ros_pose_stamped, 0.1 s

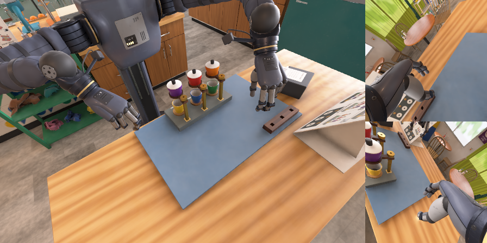R 470 -239 195, 0 0 -100, 87 50 0, 50, tips 15 14 125, 24 79 126, 6 79 125, -10 40 66, -21 39 60. L 679 120 197, 0 0 -100, -87 50 0, 50, tips 15 -15 125, 24 -79 125, 6 -79 125, -10 -40 66, -22 -39 59. Base. Camera 860 -269 589, -54 32 -78, 61 78 -10
right_pose: {position: {x: 0.4699, y: -0.2392, z: 0.1949}, orientation: {x: 0.500, y: 0.866, z: 0.000, w: 0.001}}
right_gripper: {position: 0.0502}
right_thumb: {thumb_x: 0.0146, thumb_y: 0.0140, thumb_z: 0.1246}
right_index: {index_x: 0.0236, index_y: 0.0791, index_z: 0.1257}
right_middle: {middle_x: 0.0061, middle_y: 0.0794, middle_z: 0.1253}
right_ring: {ring_x: -0.0098, ring_y: 0.0405, ring_z: 0.0658}
right_little: {little_x: -0.0211, little_y: 0.0394, little_z: 0.0596}
left_pose: {position: {x: 0.6793, y: 0.1204, z: 0.1972}, orientation: {x: 0.500, y: -0.866, z: 0.002, w: 0.000}}
left_gripper: {position: 0.0496}
left_thumb: {thumb_x: 0.0145, thumb_y: -0.0146, thumb_z: 0.1247}
left_index: {index_x: 0.0236, index_y: -0.0789, index_z: 0.1253}
left_middle: {middle_x: 0.0060, middle_y: -0.0793, middle_z: 0.1254}
left_ring: {ring_x: -0.0099, ring_y: -0.0399, ring_z: 0.0661}
left_little: {little_x: -0.0216, little_y: -0.0394, little_z: 0.0592}
base: {forward: 0.0000, left: 0.0000, turn_left: 0.000}

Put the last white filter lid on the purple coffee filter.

right_pose: {position: {x: 0.4697, y: -0.2393, z: 0.1951}, orientation: {x: 0.500, y: 0.866, z: 0.000, w: 0.001}}
right_gripper: {position: 0.0498}
right_thumb: {thumb_x: 0.0147, thumb_y: 0.0141, thumb_z: 0.1246}
right_middle: {middle_x: 0.0060, middle_y: 0.0789, middle_z: 0.1252}
right_ring: {ring_x: -0.0099, ring_y: 0.0405, ring_z: 0.0659}
right_little: {little_x: -0.0215, little_y: 0.0393, little_z: 0.0590}
left_pose: {position: {x: 0.6795, y: 0.1201, z: 0.1960}, orientation: {x: 0.503, y: -0.865, z: -0.002, w: 0.000}}
left_gripper: {position: 0.0495}
left_thumb: {thumb_x: 0.0145, thumb_y: -0.0143, thumb_z: 0.1247}
left_index: {index_x: 0.0236, index_y: -0.0794, index_z: 0.1253}
left_middle: {middle_x: 0.0060, middle_y: -0.0794, middle_z: 0.1253}
left_ring: {ring_x: -0.0099, ring_y: -0.0400, ring_z: 0.0659}
left_little: {little_x: -0.0215, little_y: -0.0394, little_z: 0.0592}
base: {forward: 0.0002, left: 0.0000, turn_left: 0.000}
